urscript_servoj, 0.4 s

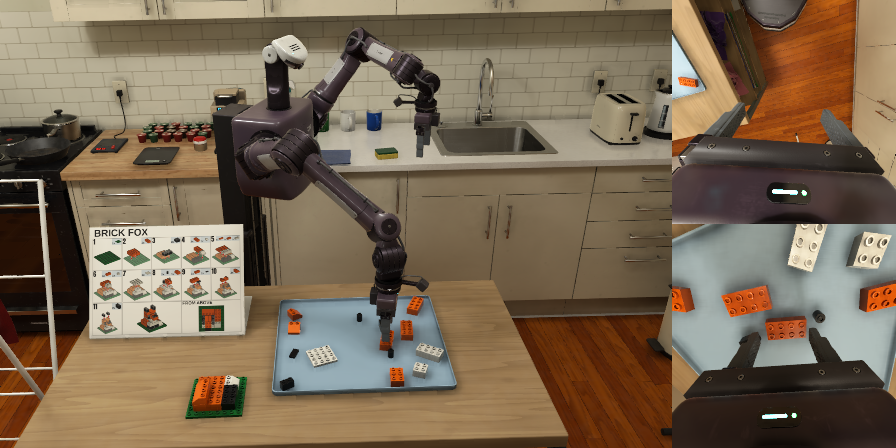R joints -57 139 13 80 -40 31 -61, 525 -451 52, 0 0 -100, 14 -99 0, 71. L joints 148 15 -131 88 -74 55 150, 499 118 354, 0 0 -100, 0 100 0, 110. Torso joints 755. Base. Camera 813 -1708 993, -29 85 -44, 95 31 -2
servoj([-0.9948, 2.4197, 0.2299, 1.4030, -0.6909, 0.5474, -1.0697]) # right
rq_move(91) # right
servoj([2.5751, 0.2679, -2.2779, 1.5424, -1.2957, 0.9571, 2.6225]) # left
rq_move(0) # left
set_torso([0.755])
set_base([0.000, 0.000, 0.0000])

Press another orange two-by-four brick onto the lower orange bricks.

servoj([-1.0197, 2.4197, 0.2321, 1.3859, -0.6764, 0.5455, -1.0699]) # right
set_base([0.000, 0.000, -0.0002])
